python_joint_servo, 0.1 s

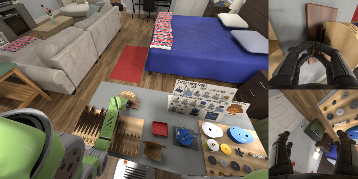R joints 80 -2 50 79 147 104 14, 179 -760 276, 11 -63 -77, 63 64 -44, 126, tips 18 -74 147, 18 74 147, -18 74 147, -18 -74 147. L joints 1 -15 23 92 161 84 -27, 523 177 44, 48 -9 -87, 88 -1 48, 0, tips 18 6 146, 18 -6 146, -18 -6 145, -18 6 145. Torso joints 842. Base. Head 12 52. Camera 104 13 826, 60 13 -79, 21 -98 0
right.servo_j([1.398, -0.044, 0.877, 1.373, 2.572, 1.823, 0.250])
right.gripper.move(0.126)
right.move_thumb(0.018, -0.074, 0.147)
right.move_index(0.018, 0.074, 0.147)
right.move_middle(-0.018, 0.074, 0.147)
right.move_ring(-0.018, -0.074, 0.147)
left.servo_j([0.010, -0.267, 0.407, 1.599, 2.818, 1.467, -0.476])
left.gripper.move(0.000)
left.move_thumb(0.018, 0.006, 0.146)
left.move_index(0.018, -0.006, 0.146)
left.move_middle(-0.018, -0.006, 0.145)
left.move_ring(-0.018, 0.006, 0.145)
torso.move(0.842)
base.move(0.000, 0.000, 0.000)
head.move(0.208, 0.906)

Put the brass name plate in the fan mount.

left.servo_j([0.020, -0.228, 0.429, 1.555, 2.778, 1.583, -0.520])
left.move_thumb(0.018, -0.027, 0.122)
left.move_index(0.018, 0.039, 0.108)
left.move_middle(-0.018, 0.036, 0.110)
left.move_ring(-0.018, -0.036, 0.111)
head.move(0.207, 0.906)
